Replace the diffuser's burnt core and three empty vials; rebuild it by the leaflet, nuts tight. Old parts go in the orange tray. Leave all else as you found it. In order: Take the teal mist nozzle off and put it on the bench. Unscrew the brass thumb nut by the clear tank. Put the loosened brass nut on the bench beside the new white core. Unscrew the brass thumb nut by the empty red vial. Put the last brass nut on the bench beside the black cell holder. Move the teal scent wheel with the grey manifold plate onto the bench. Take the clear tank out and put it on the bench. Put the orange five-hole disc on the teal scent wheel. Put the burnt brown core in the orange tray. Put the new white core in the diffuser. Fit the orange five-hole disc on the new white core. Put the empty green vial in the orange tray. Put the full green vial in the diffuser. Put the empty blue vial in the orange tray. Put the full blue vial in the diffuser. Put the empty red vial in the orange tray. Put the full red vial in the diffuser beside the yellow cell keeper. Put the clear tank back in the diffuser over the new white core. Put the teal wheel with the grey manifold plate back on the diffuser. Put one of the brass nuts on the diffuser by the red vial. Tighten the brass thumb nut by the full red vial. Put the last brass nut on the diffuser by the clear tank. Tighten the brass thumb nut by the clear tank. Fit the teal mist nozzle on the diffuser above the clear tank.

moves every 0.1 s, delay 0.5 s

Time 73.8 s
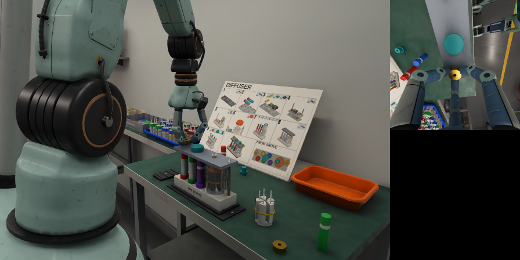C514 R495552440500600500403500478020t500481646i516509646m485509646e473429382

hold
R500499500500500500500
hold
Rt500507497i490493495m510495495
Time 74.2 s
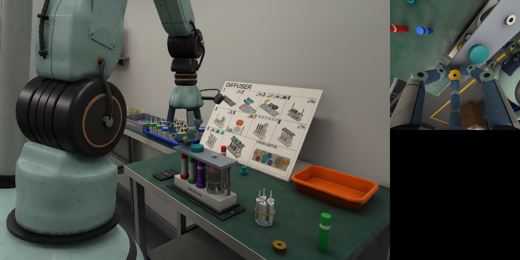C514 R495552440500600500445500416020t500481646i516509646m485509646e473429381

R501499500500503500500t500502499i496498498m504498498
R501499500500509500500t500499500i501500500m499501500
R500500500500527500500t500497500i503502500m497502500
R500500500500545500500t500496500i503502500m497502500
R500500500500553501500
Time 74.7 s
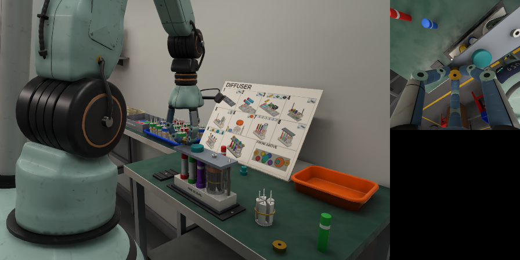C514 R495552440500600500449500414020t500481646i516509646m485509646e473429382

R500500500500556501500t500499500
R500500500499556500500i502501500m498501500
R500500500499555500500t500499500m498501500
R500500500500556501500i501501500m498500500
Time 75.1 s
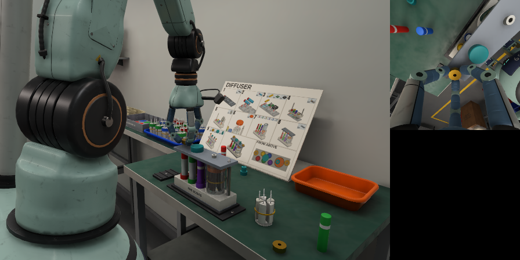C514 R495552440500600500420500440026t500478646i519510646m482511647e473429381

R500500500500555501500t500499501
R500500500500556500500m499500500
R500500500500556500500
R500500500500555500500
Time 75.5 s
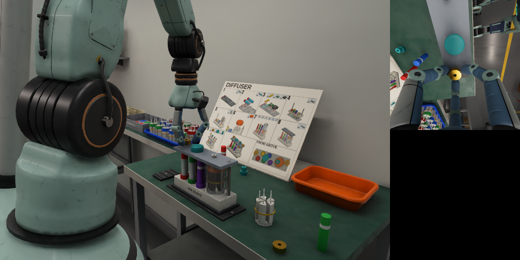C514 R495552440500600500402500519030t500477646i521511646m480512646e473429382

R500500500500555501500
R500500500500555501500
R500500500500556500500
R500500500500556500500
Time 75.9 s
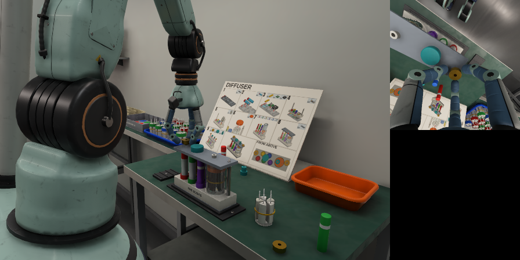C514 R495552440500600500448500586032t500476647i521512647m479512647e473429381

R500500500500556501500
R500500500500555501500
R500500500500555500500
R500500500500555500500
